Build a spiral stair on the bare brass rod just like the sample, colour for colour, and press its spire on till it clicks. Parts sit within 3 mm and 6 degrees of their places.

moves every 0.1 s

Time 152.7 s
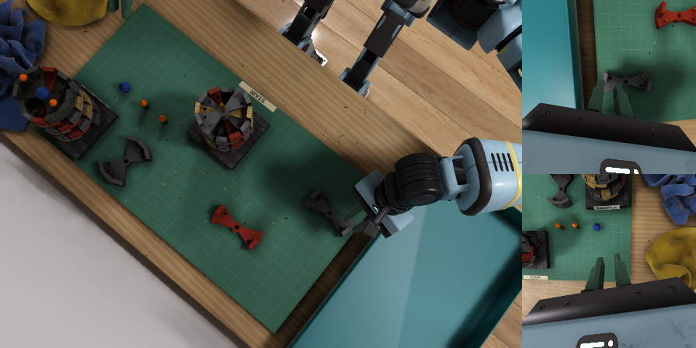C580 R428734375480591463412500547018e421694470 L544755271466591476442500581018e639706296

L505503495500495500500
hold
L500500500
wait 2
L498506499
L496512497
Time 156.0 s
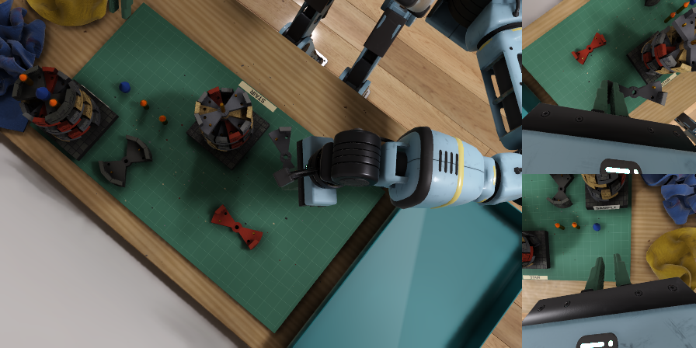C580 R428734375480591463412500547018e421694470 L508730289458591501502500600007e609696286

L470476521500518500500
L469478521500518500500e463486501
L468480521500518500500
L468484521500518500500
L467485522500518501500
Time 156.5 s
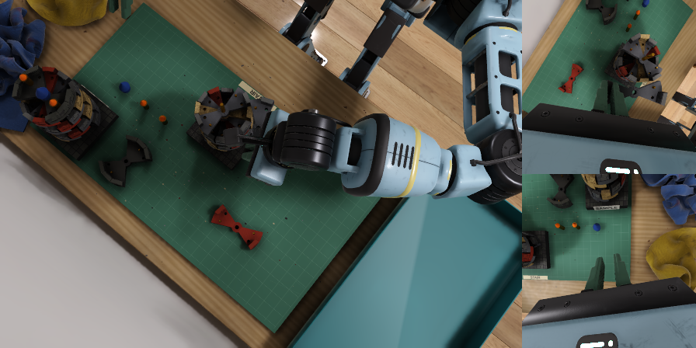C580 R428734375480591463412500547018e421695469 L493720300460591514532499595007e589691287

L467492522500518500500
L468494522500517500500
L474497518500513500500
L481499512500509501500
L491500506500505501500
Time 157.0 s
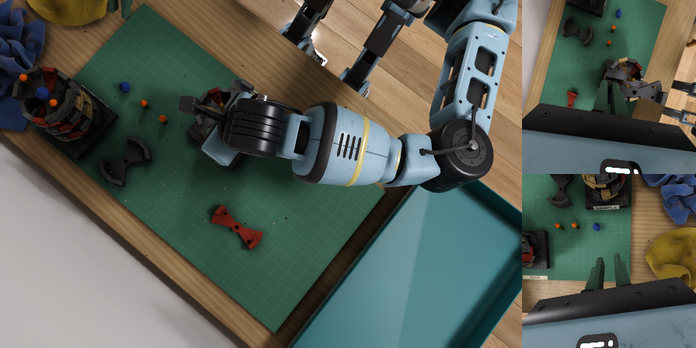C580 R428734375480591463412500547018e421695469 L478717310466591525558499582007e571690291

L498500502
hold
hold
hold
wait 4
L492502506
